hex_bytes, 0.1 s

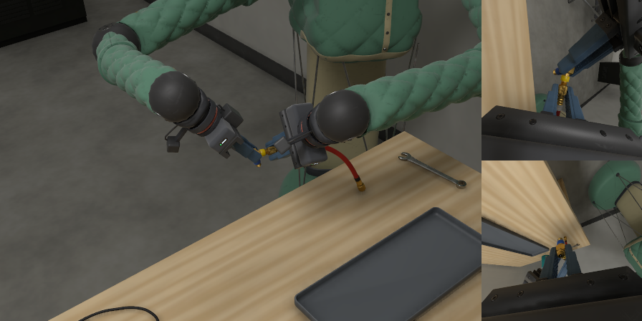R -12 670 916, 62 76 20, -31 0 95, 15. L 31 677 931, -54 67 50, -22 -69 69, 15. Camera 1663, -3 60 80, 100 5 0

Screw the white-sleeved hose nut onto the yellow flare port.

8028017FE801800801FFC8028008049687FE888FF5
